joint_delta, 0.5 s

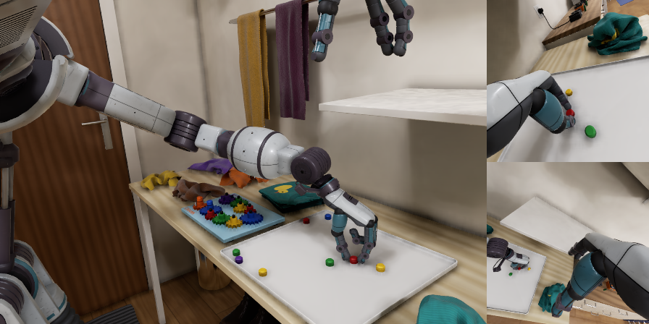R joints 127 77 -93 124 80 -80 48, 566 -352 525, 0 0 -100, 100 0 0, 119, tips 21 -14 152, 30 130 154, 6 130 155. L joints 69 16 -81 78 53 -46 18, 705 -173 25, -5 -6 -100, -67 74 -1, 6, tips 21 -37 153, 24 -74 155, 9 -53 90. Torso joints 550. Camera 165 -845 518, 35 90 -26, 92 -38 -8

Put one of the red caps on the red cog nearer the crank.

R500499500501500499501500t500500500i500500500 L510530511555500472516494t501495499i501504499m500500494
